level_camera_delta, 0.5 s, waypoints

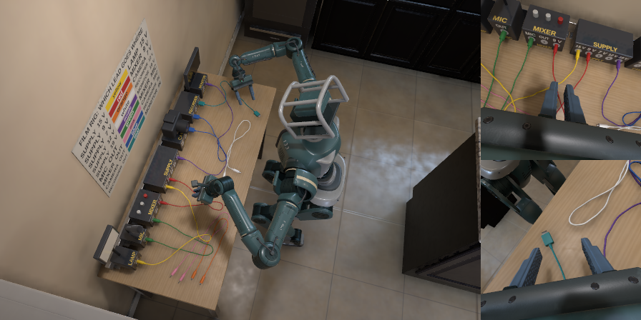R 60 1570 1153, 31 71 -64, -90 -1 -44, 65. L -162 1444 579, -59 79 16, 25 -1 97, 12. Base. Camera 2429, 2 89 45, 100 -2 0

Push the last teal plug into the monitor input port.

R525502506501466500500 L500500501500500501500 B500500500
